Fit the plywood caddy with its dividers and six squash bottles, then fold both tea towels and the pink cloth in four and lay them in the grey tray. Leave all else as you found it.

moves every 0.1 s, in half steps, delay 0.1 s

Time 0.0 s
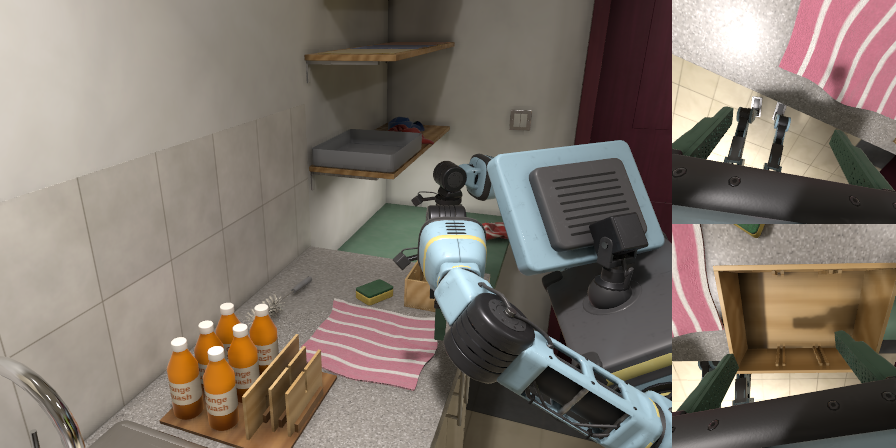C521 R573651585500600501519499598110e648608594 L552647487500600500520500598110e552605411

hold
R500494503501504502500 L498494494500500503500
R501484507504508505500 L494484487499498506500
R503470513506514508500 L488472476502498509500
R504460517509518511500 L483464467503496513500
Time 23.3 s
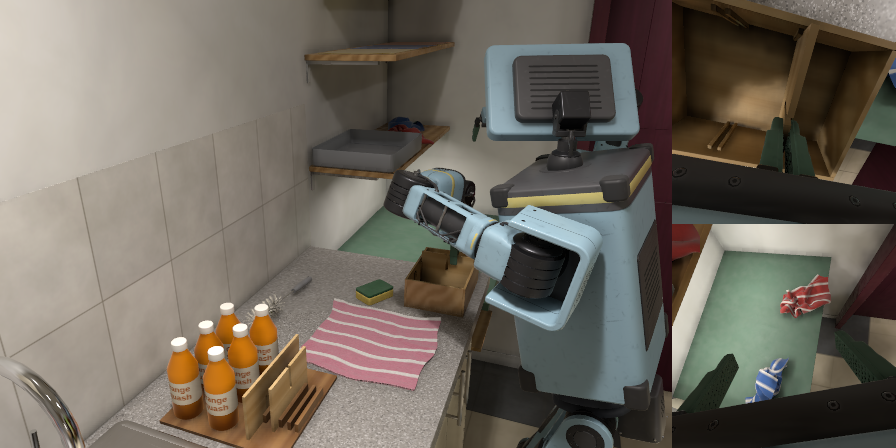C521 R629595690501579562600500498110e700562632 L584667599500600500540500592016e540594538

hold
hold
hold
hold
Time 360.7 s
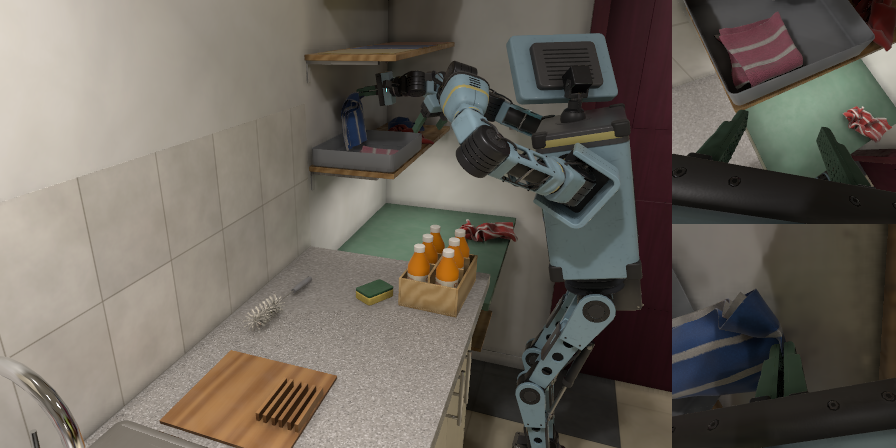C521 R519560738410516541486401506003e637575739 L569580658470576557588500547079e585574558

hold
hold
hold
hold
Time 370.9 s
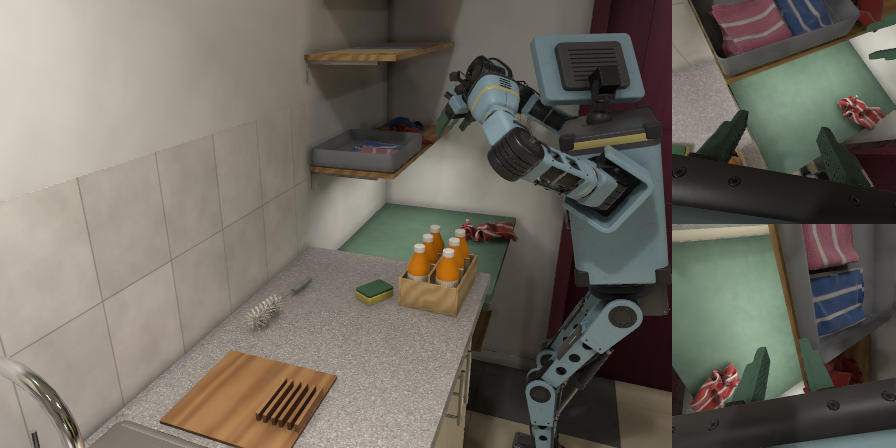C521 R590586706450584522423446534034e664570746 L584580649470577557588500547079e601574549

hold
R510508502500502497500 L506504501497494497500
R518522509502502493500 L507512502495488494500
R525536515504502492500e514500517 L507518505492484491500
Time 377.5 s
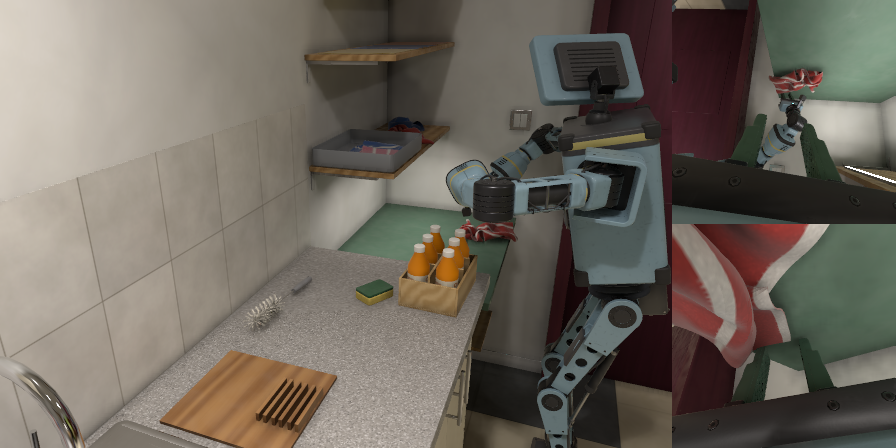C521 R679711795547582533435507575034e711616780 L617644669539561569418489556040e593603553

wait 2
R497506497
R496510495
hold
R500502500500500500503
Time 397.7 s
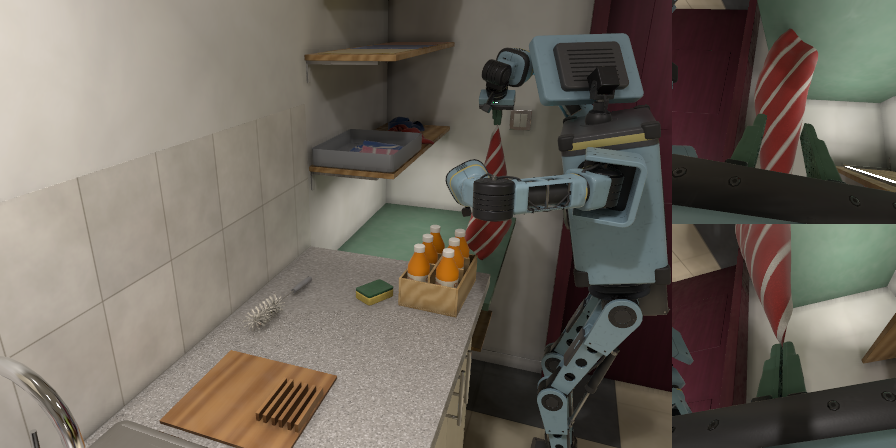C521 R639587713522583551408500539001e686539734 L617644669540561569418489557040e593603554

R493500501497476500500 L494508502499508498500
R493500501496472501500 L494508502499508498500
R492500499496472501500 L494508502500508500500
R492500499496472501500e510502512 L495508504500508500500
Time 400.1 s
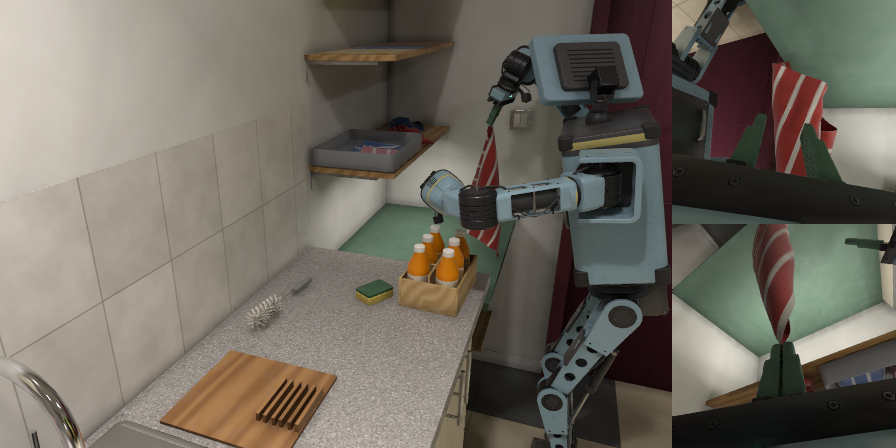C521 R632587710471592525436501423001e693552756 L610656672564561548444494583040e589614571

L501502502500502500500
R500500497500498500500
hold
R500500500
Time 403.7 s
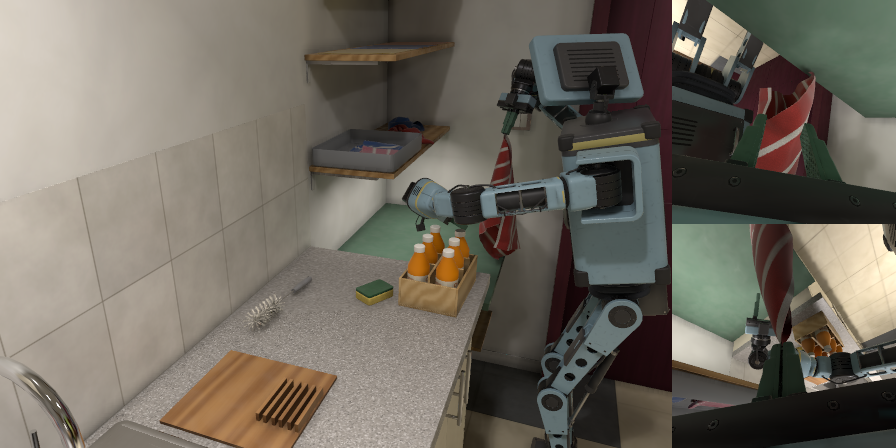C521 R640592691464588470562499422001e695571769 L609669681580557517480500598040e591622600

hold
hold
hold
hold
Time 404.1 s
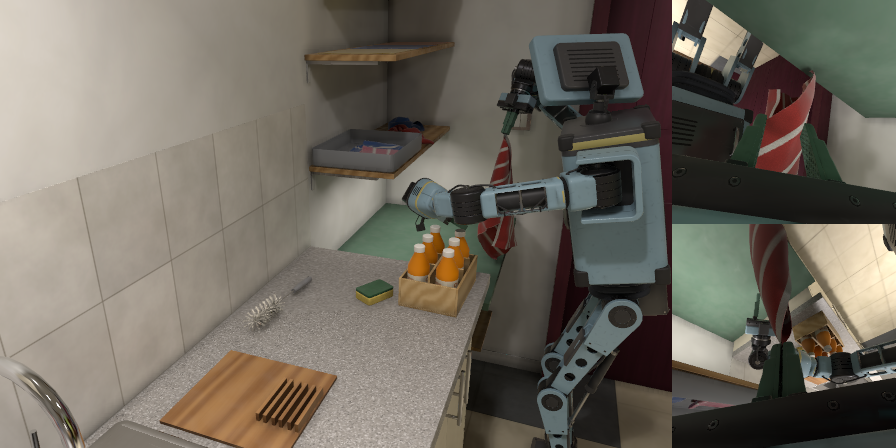C521 R640592691464588470562499422001e695571769 L609669681580557517480500598040e591622600

hold
R500500500501500502500
hold
hold
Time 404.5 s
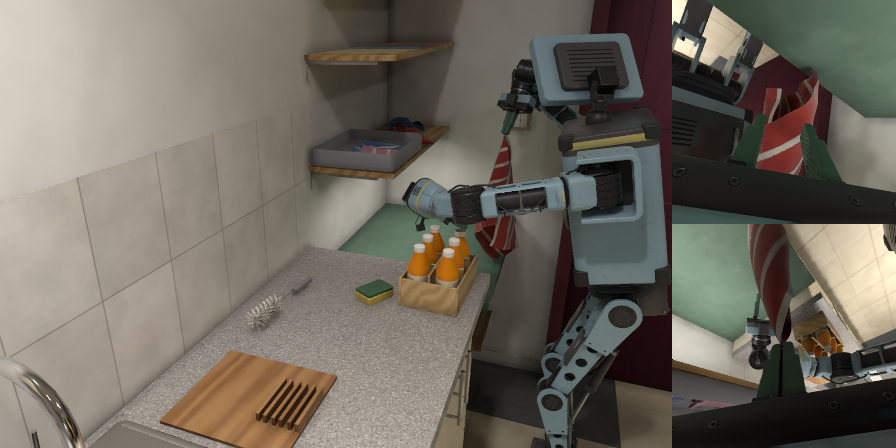C521 R640592691463588471562500422001e695571769 L609669681580557517480500598040e591622600

hold
hold
hold
hold
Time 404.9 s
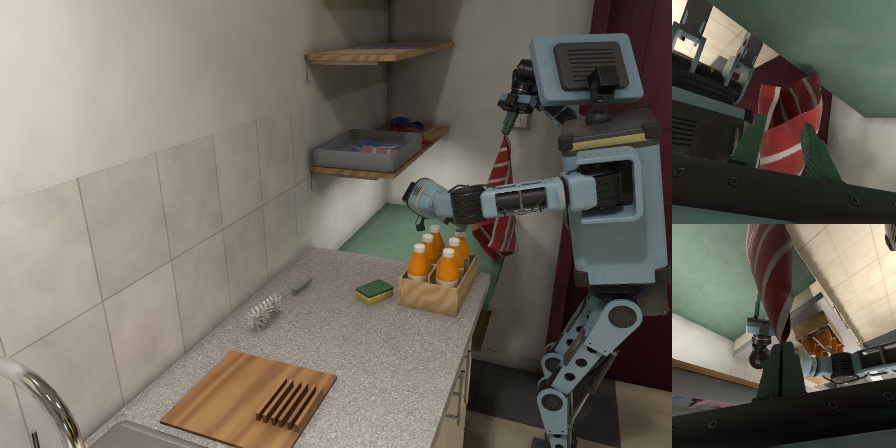C521 R640592691463588471562500422001e695571769 L609669681580557517480500598040e591622600

hold
hold
hold
hold
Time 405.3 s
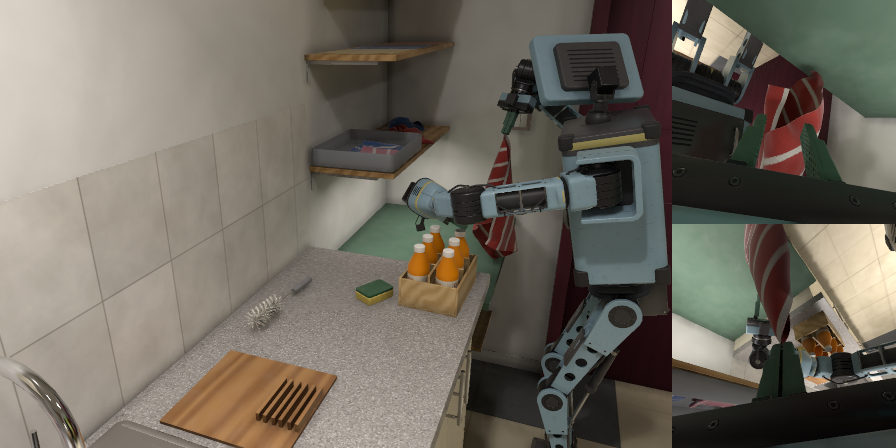C521 R640592691463588471562500422001e695571769 L609669681580557517480500598040e591622600

hold
hold
hold
hold
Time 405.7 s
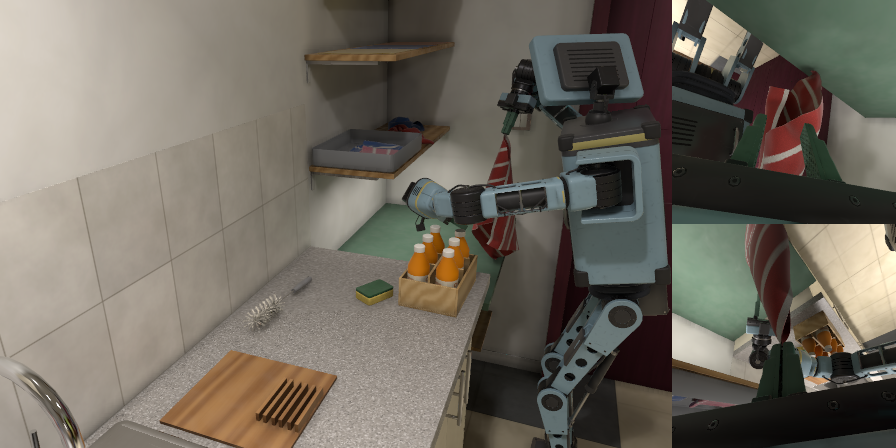C521 R640592691463588471562500422001e695571769 L609669681580557517480500598040e591622600

hold
hold
hold
hold
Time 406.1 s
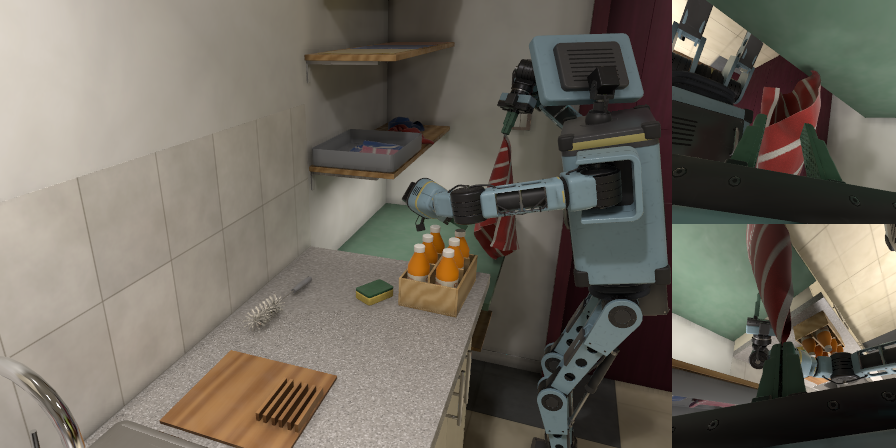C521 R640592691463588471562500422001e695571769 L609669681580557517480500598040e591622600

hold
hold
hold
hold
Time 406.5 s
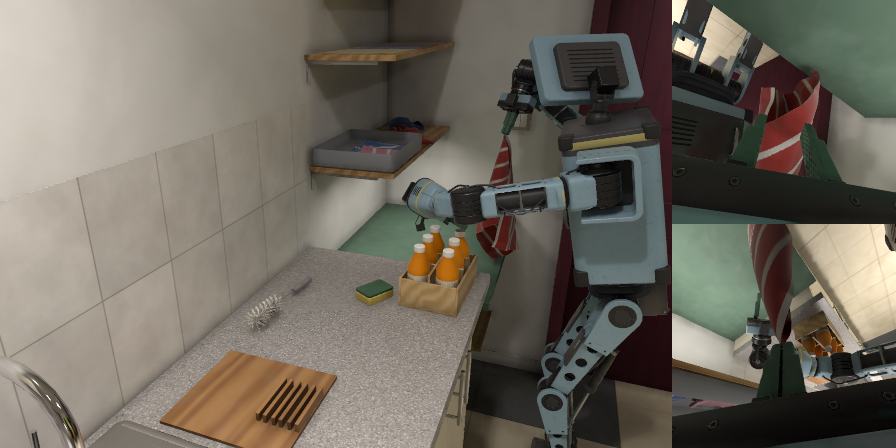C521 R640592691463588471562500422001e695571769 L609669681580557517480500598040e591622600

hold
hold
hold
hold
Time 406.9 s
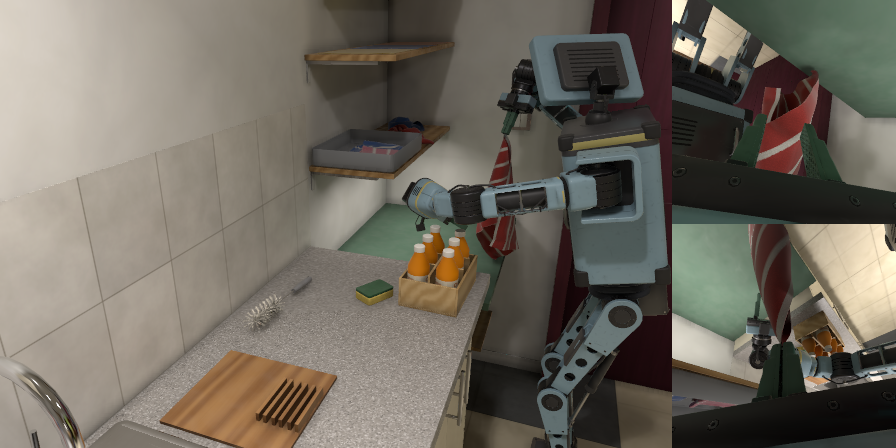C521 R640592691463588471562500422001e695571769 L609669681580557517480500598040e591622600

hold
hold
hold
hold
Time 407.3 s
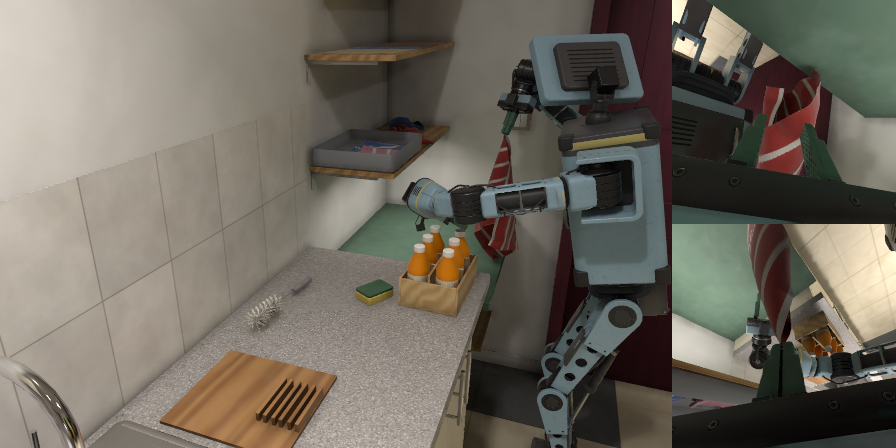C521 R640592691463588471562500422001e695571769 L609669681580557517480500598040e591622600

hold
hold
hold
hold
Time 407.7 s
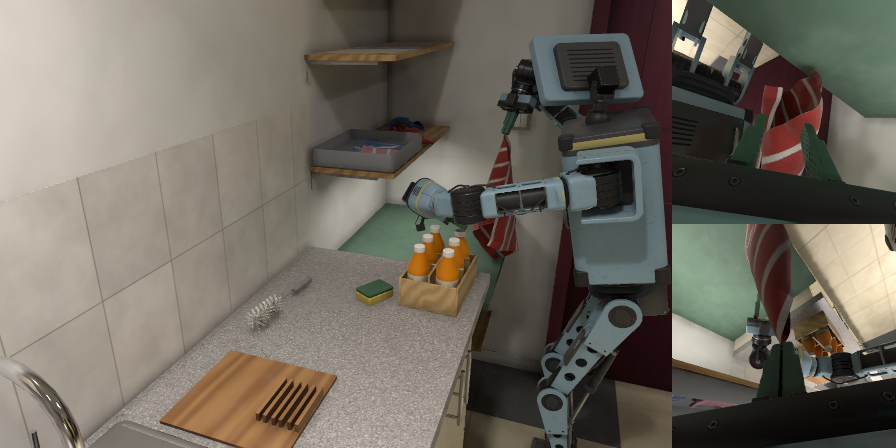C521 R640592691463588471562500422001e695571769 L609669681580557517480500598040e591622600

hold
hold
hold
hold
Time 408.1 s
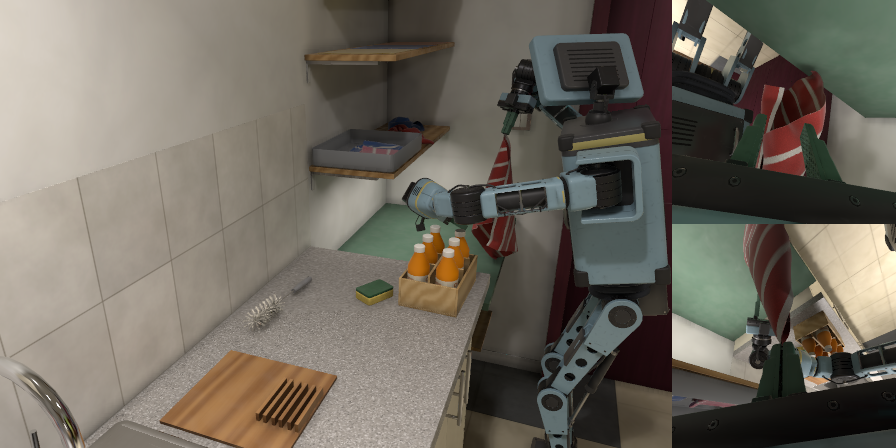C521 R640592691463588471562500422001e695571769 L609669681580557517480500598040e591622600

hold
hold
hold
hold
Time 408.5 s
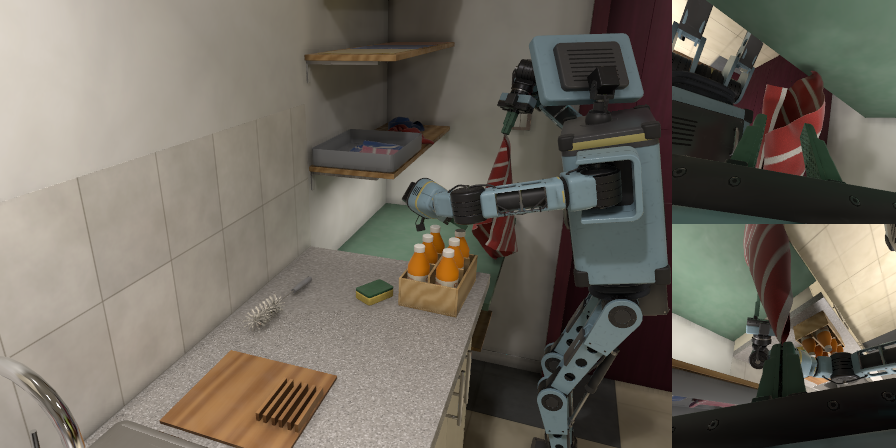C521 R640592691463588471562500422001e695571769 L609669681580557517480500598040e591622600

hold
hold
hold
hold
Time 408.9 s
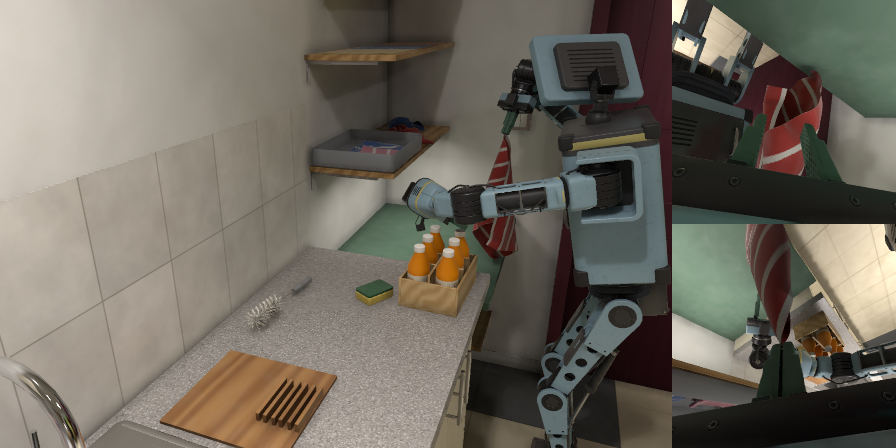C521 R640592691463588471562500422001e695571769 L609669681580557517480500598040e591622600

hold
hold
hold
hold
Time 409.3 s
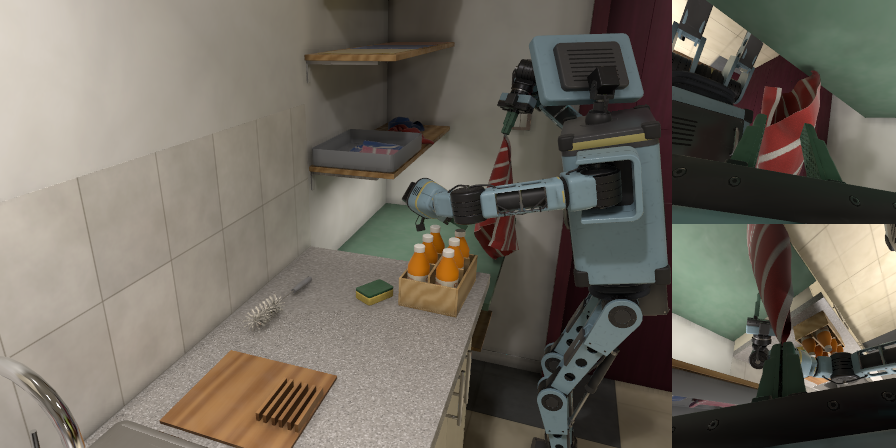C521 R640592691463588471562500422001e695571769 L609669681580557517480500598040e591622600

hold
hold
hold
hold
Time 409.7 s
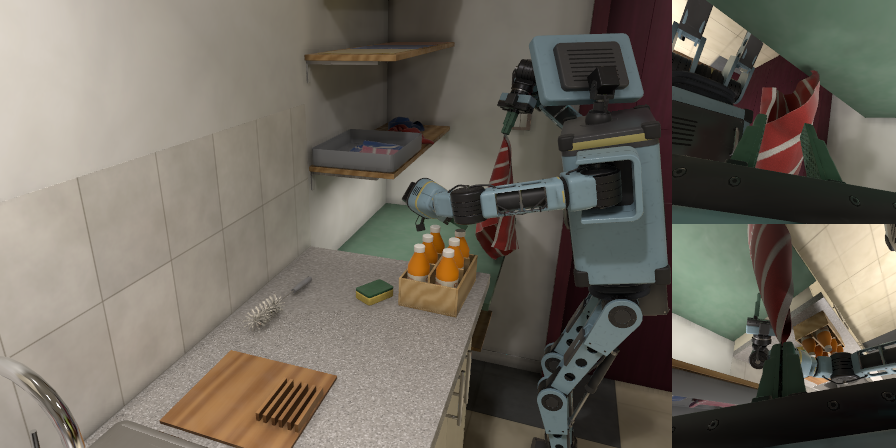C521 R640592691463588471562500422001e695571769 L609669681580557517480500598040e591622600

hold
hold
hold
hold
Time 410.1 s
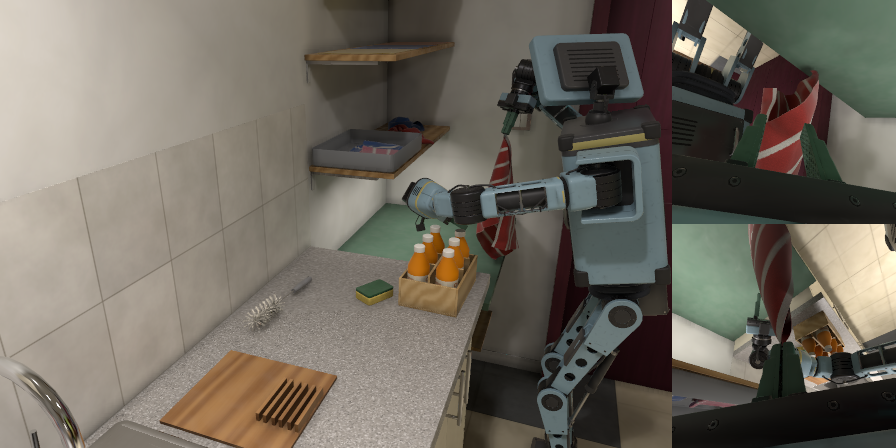C521 R640592691463588471562500422001e695571769 L609669681580557517480500598040e591622600

hold
hold
hold
hold
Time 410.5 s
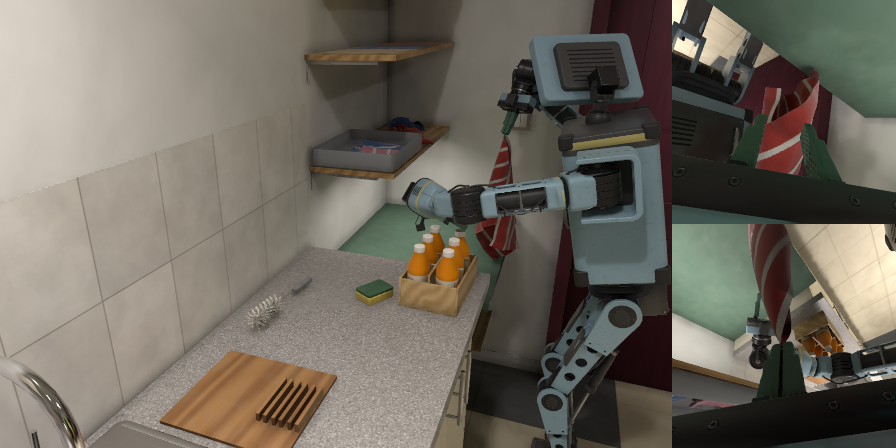C521 R640592691463588471562500422001e695571769 L609669681580557517480500598040e591622600

hold
hold
hold
hold
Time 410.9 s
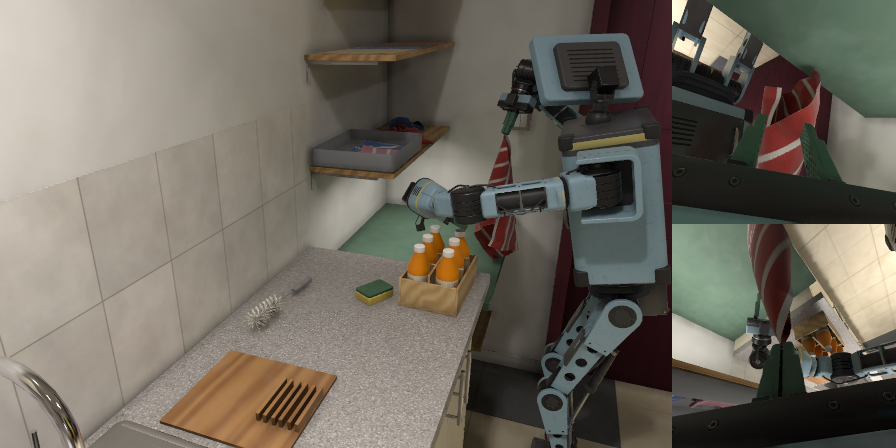C521 R640592691463588471562500422001e695571769 L609669681580557517480500598040e591622600

hold
hold
hold
hold
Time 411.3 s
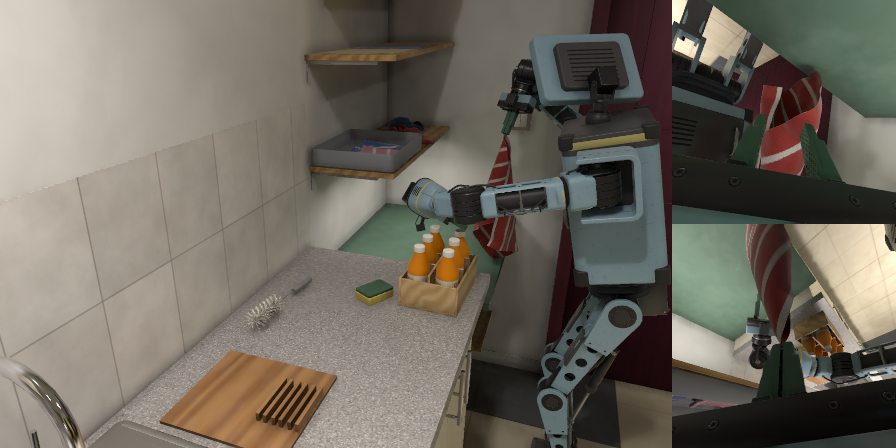C521 R640592691463588471562500422001e695571769 L609669681580557517480500598040e591622600

hold
hold
hold
hold
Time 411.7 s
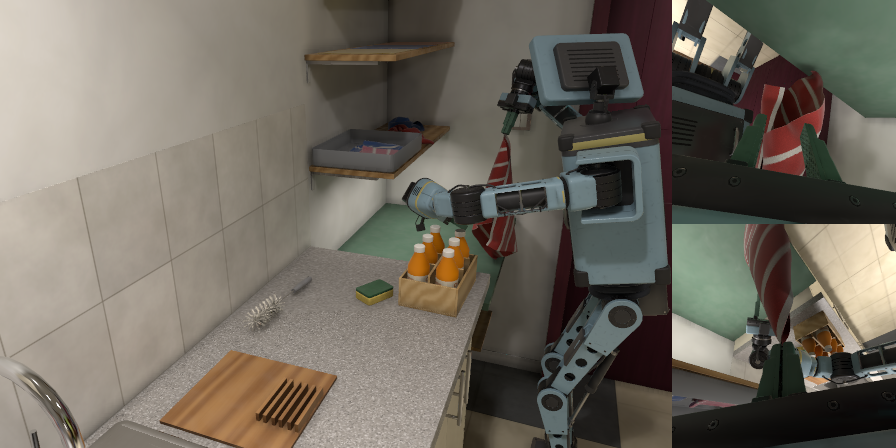C521 R640592691463588471562500422001e695571769 L609669681580557517480500598040e591622600

hold
hold
hold
hold
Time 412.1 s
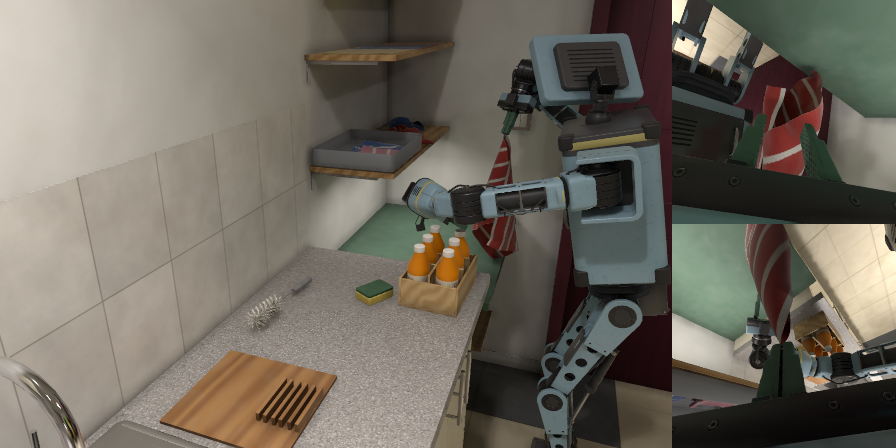C521 R640592691463588471562500422001e695571769 L609669681580557517480500598040e591622600

hold
hold
hold
hold
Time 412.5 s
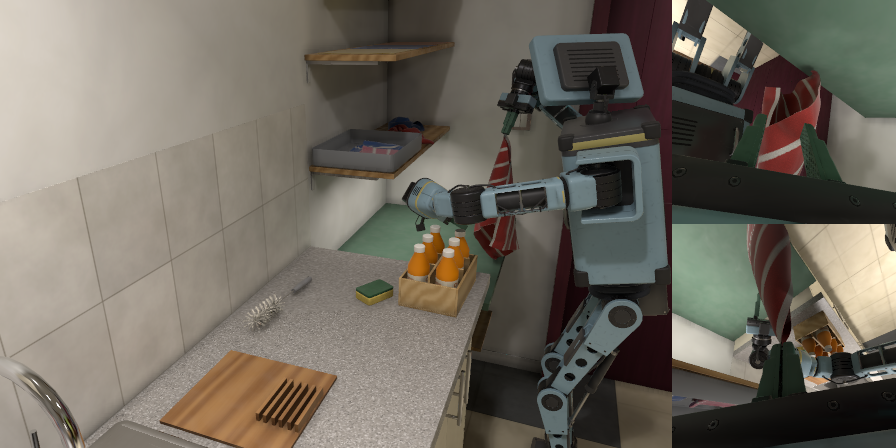C521 R640592691463588471562500422001e695571769 L609669681580557517480500598040e591622600

hold
hold
hold
hold
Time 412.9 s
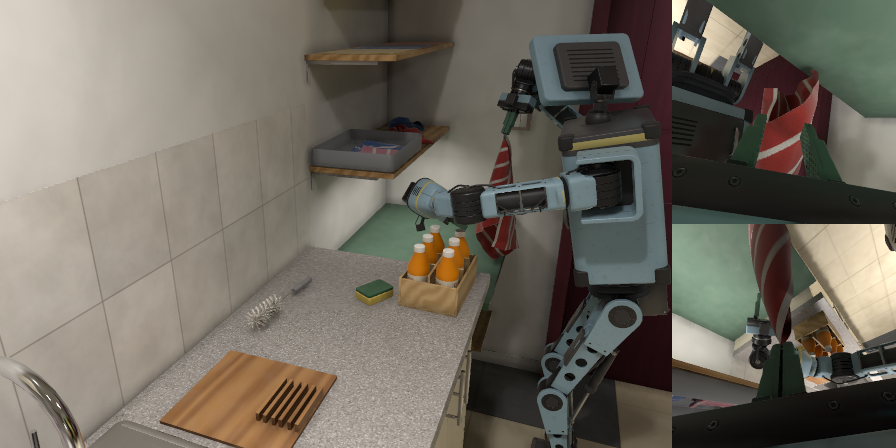C521 R640592691463588471562500422001e695571769 L609669681580557517480500598040e591622600

hold
hold
hold
hold
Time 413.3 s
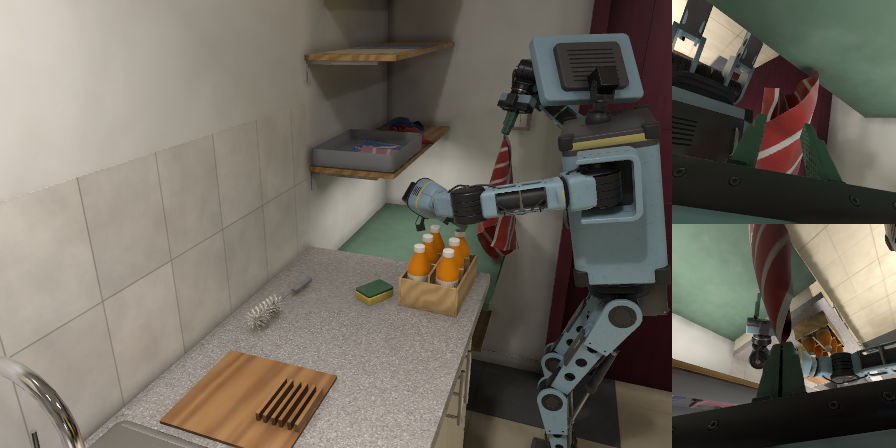C521 R640592691463588471562500422001e695571769 L609669681580557517480500598040e591622600

hold
hold
hold
hold
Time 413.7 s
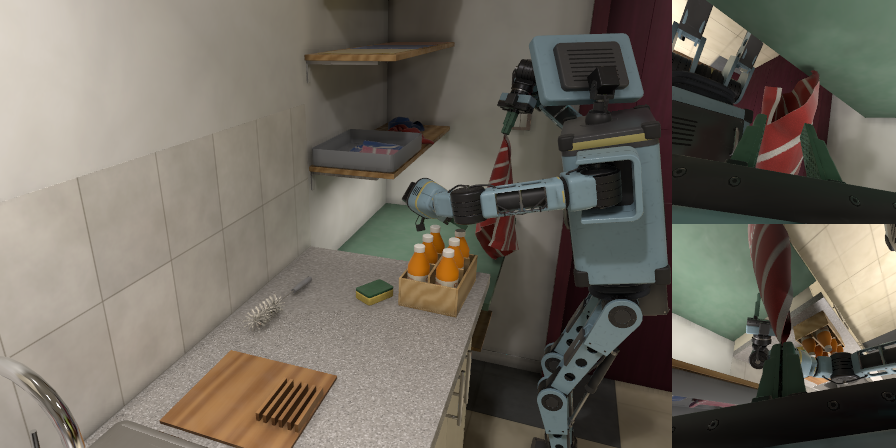C521 R640592691463588471562500422001e695571769 L609669681580557517480500598040e591622600

hold
hold
hold
hold
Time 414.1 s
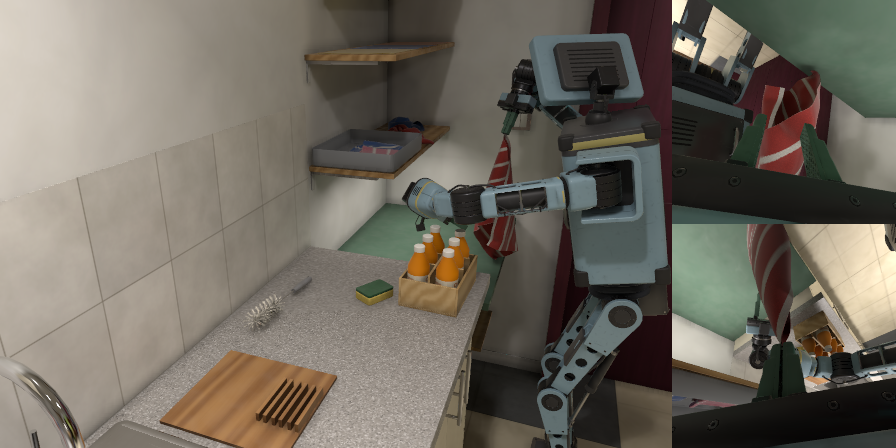C521 R640592691463588471562500422001e695571769 L609669681580557517480500598040e591622600

hold
hold
hold
hold
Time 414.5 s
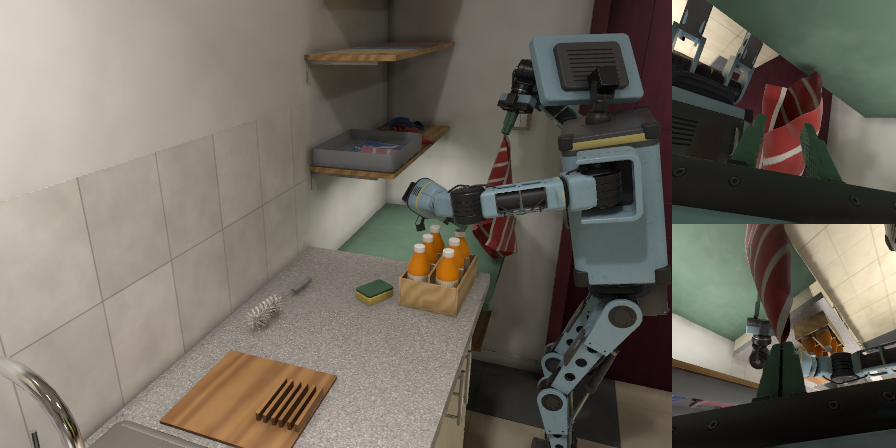C521 R640592691463588471562500422001e695571769 L609669681580557517480500598040e591622600

hold
hold
hold
hold
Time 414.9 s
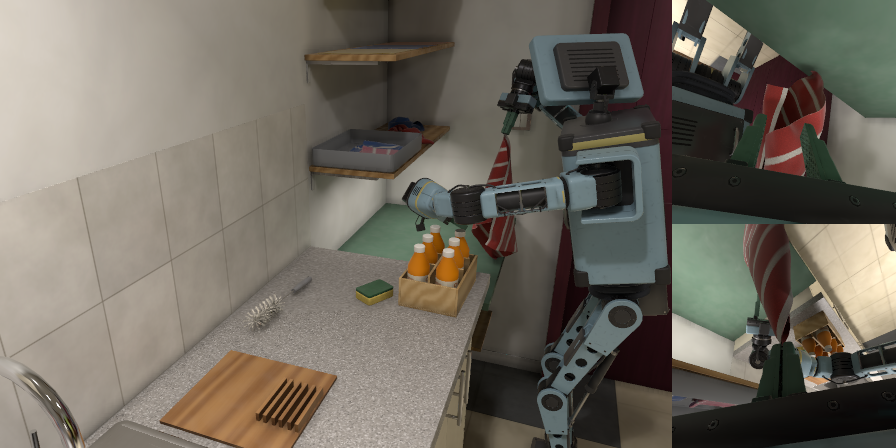C521 R640592691463588471562500422001e695571769 L609669681580557517480500598040e591622600

hold
hold
hold
hold
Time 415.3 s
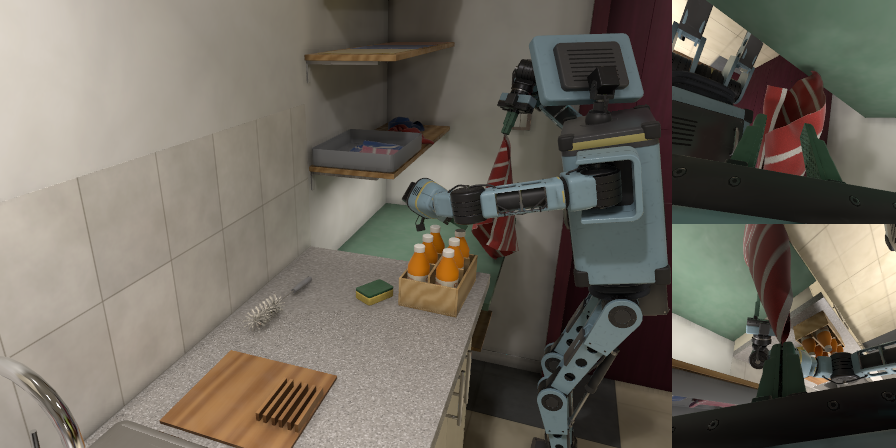C521 R640592691463588471562500422001e695571769 L609669681580557517480500598040e591622600

hold
hold
L501504502500504500500
L505508503499508498500
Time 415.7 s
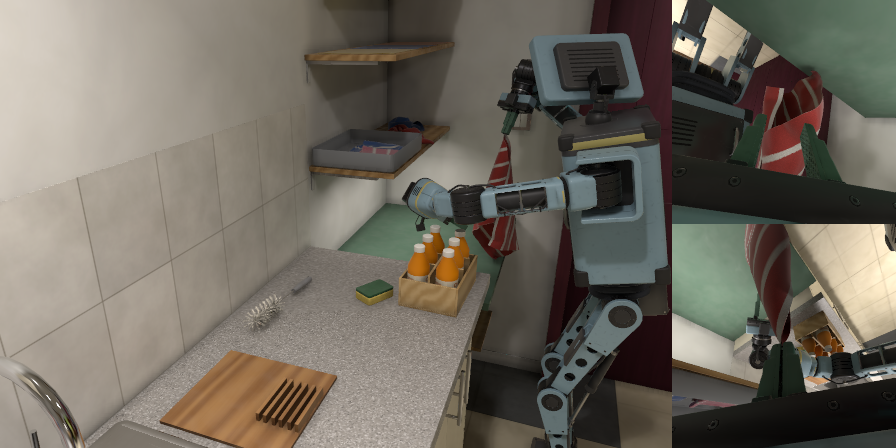C521 R640592691463588471562500422001e695571769 L609669681580557516480500598040e591622601

L508512506500514497500
L512512508500518497503
L512514508499520496500
L512518508501522494500
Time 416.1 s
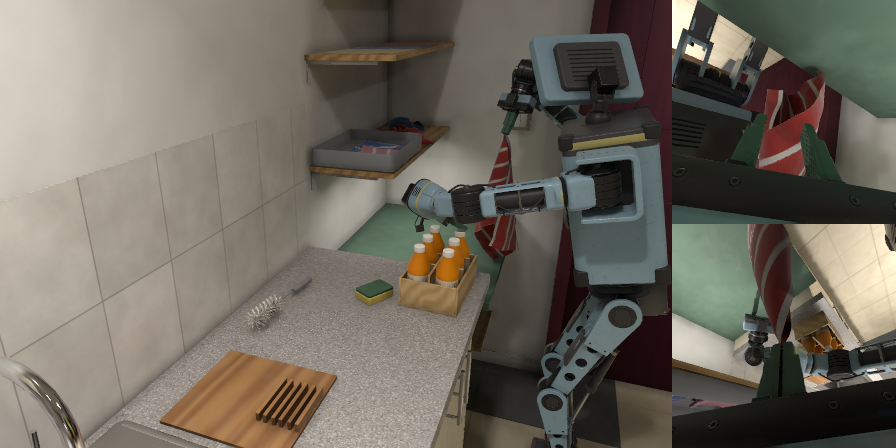C521 R640592691463588471562500422001e695571769 L610671682583556507491500600043e594624609

L513518510501522494500
L513518510499524496500
L515518509499524496500
L518518509499522496500
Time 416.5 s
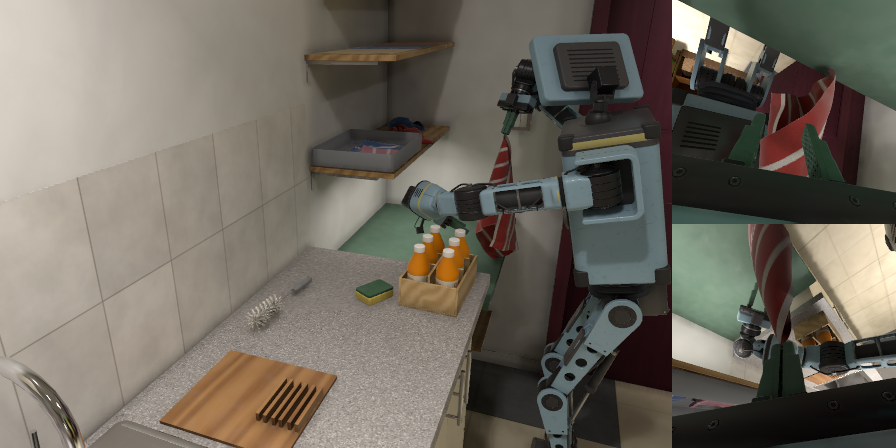C521 R640592691463588471562500422001e695571769 L613675684585552493508500600043e600627622

L523516507499522496500
L531518506501522494500
L539520504499522493500
L544520500498520494500
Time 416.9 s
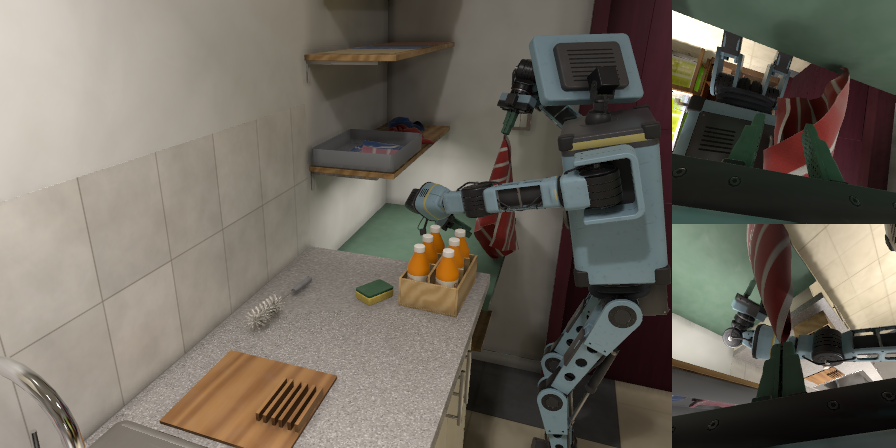C521 R640592691463588471562500422001e695571769 L619679685585548479524499597043e609630633

L544518497497514497500
L539518494499508498500
L528516493
L519512495
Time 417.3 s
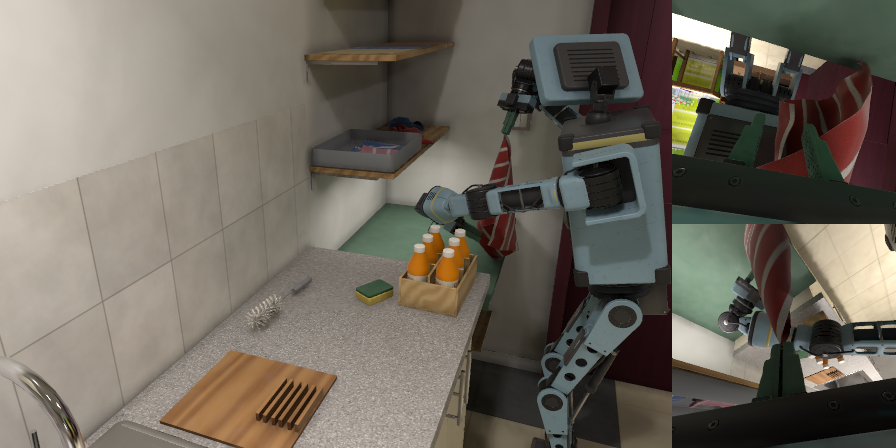C521 R640592691463588471562500422001e695571769 L628683684584546470533500594043e610633633

hold
hold
hold
hold
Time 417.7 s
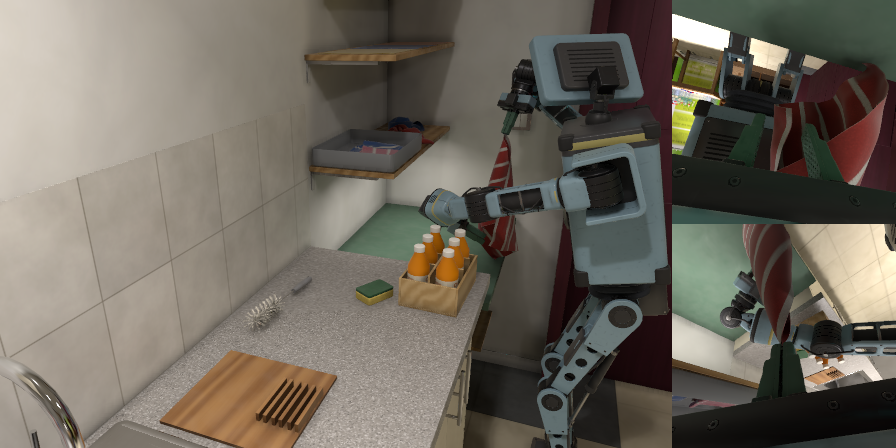C521 R640592691463588471562500422001e695571769 L629684684584546471533500594043e609634632

hold
hold
hold
hold
L506504498
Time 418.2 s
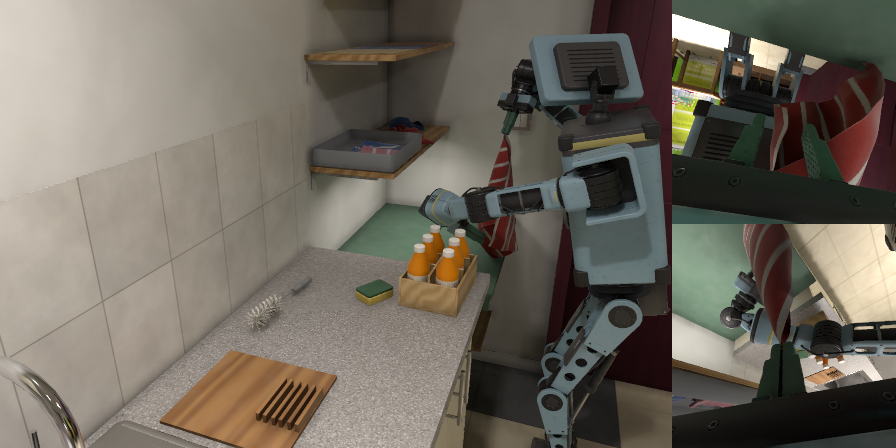C521 R640592691463588471562500422001e695571769 L629684684584546471533500594043e609634632

L513508494500500500495
L521512491
L522514489500500500495
L521514491
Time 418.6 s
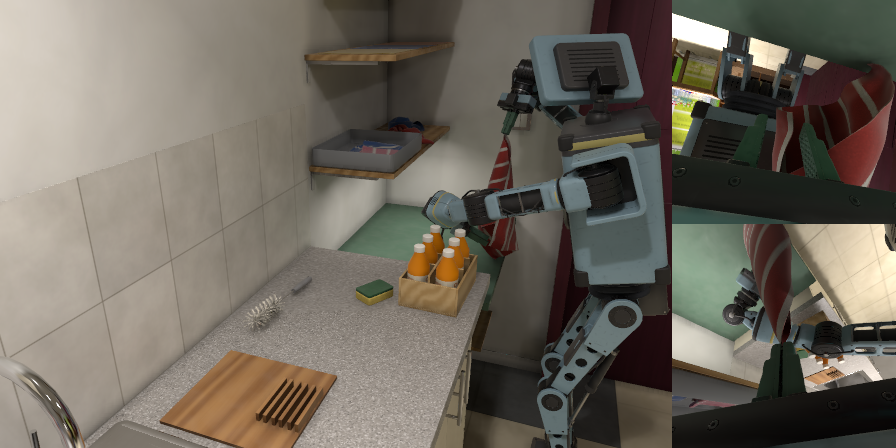C521 R640592691463588471562500422001e695571769 L633686682584546471533500594033e607635628

L519510492500500500496
L513508494
L509506495
hold
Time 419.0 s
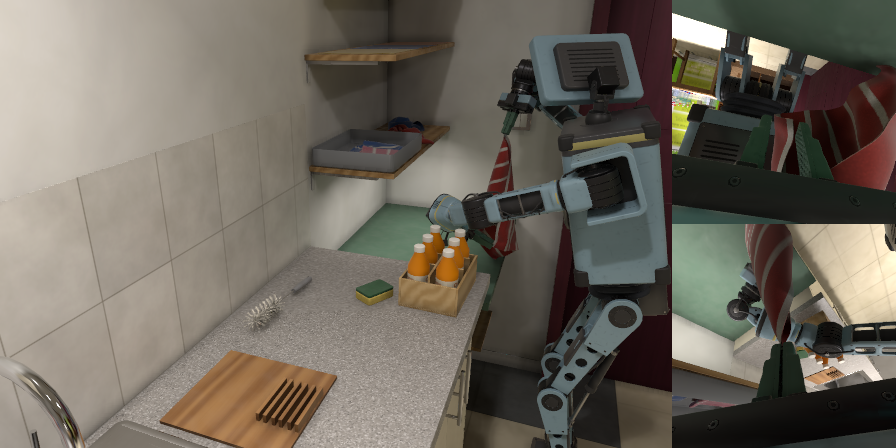C521 R640592691463588471562500422001e695571769 L636688681584546471533500594029e606637626

hold
hold
hold
hold
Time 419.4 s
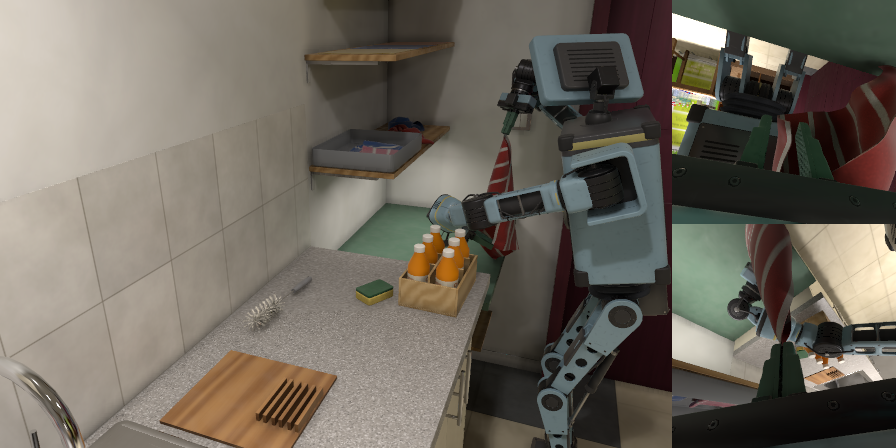C521 R640592691463588471562500422001e695571769 L636688681584546471533500594029e606637626

hold
hold
hold
L506504501500502500497
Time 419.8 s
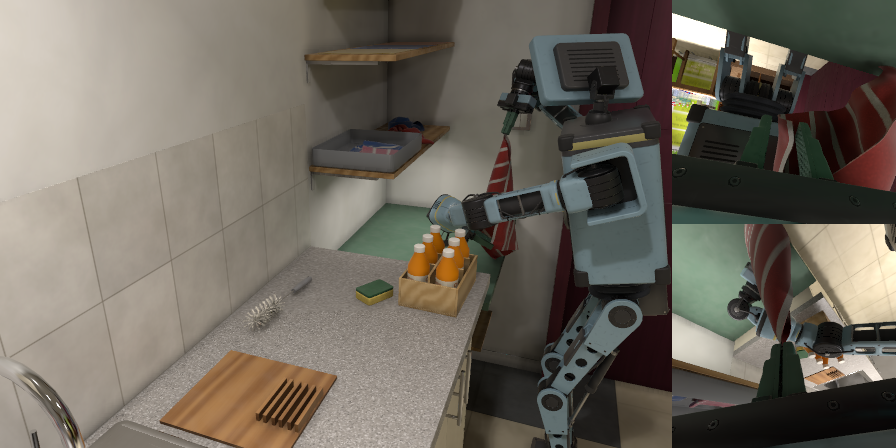C521 R640592691463588471562500422001e695571769 L636688681584546471533500594029e606637626

L510508497500504500491
L513512497
L512512498500502500492
L509508498500504500500
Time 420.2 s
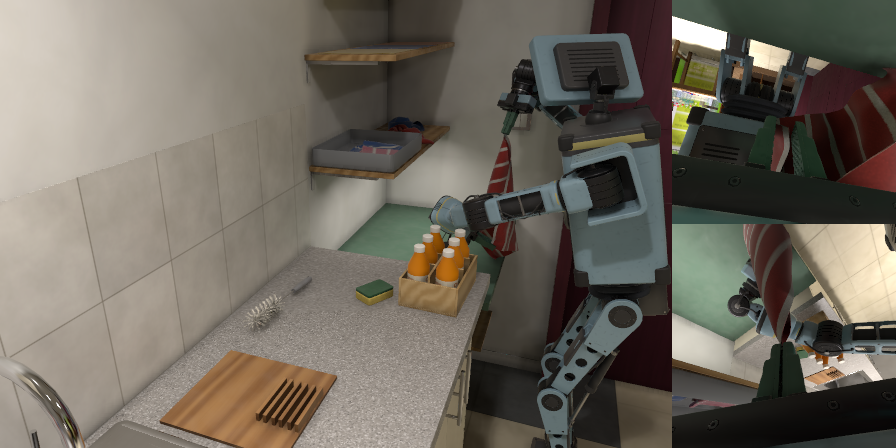C521 R640592691463588471562500422001e695571769 L639690680583546469535500594012e607638626

L506506498500502500494
L504504499500500500494
L503502497500500500495
L502500499
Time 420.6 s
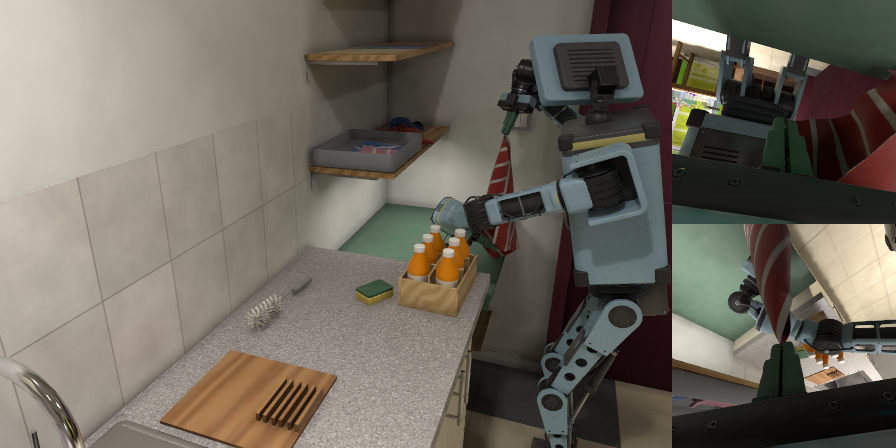C521 R640592691463588471562500422001e695571769 L640691680583546468536500593002e608639626

hold
hold
hold
hold
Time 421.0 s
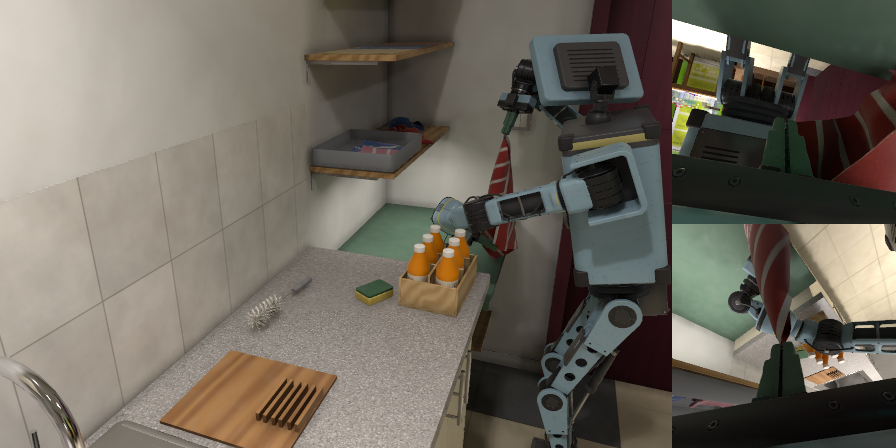C521 R640592691463588471562500422001e695571769 L640691680583546468536500593002e608639626

hold
hold
hold
hold
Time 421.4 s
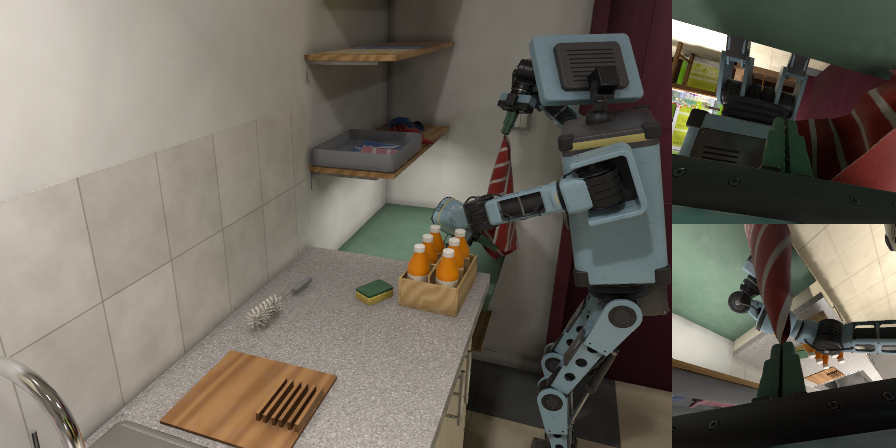C521 R640592691463588471562500422001e695571769 L640691680583546468536500593002e608639626

hold
hold
hold
hold
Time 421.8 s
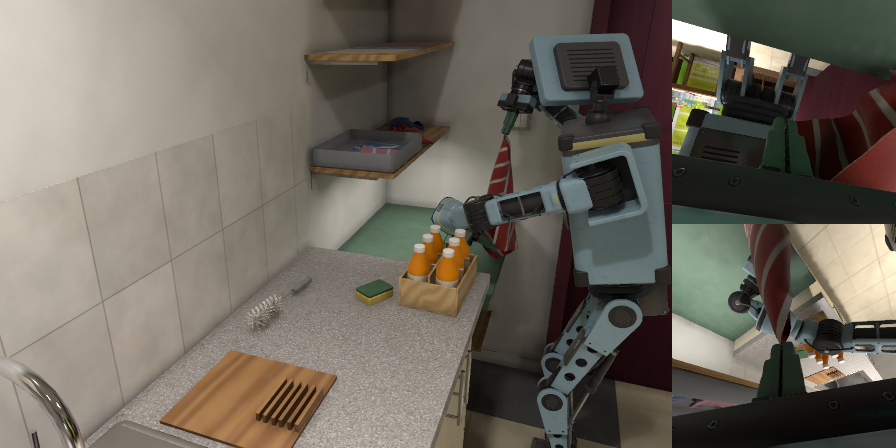C521 R640592691463588471562500422001e695571769 L640691680583546468536500593002e608639626

hold
hold
hold
R499496511500508497500 L500490500
R495494522502516496500 L497480500501500502500e489480496
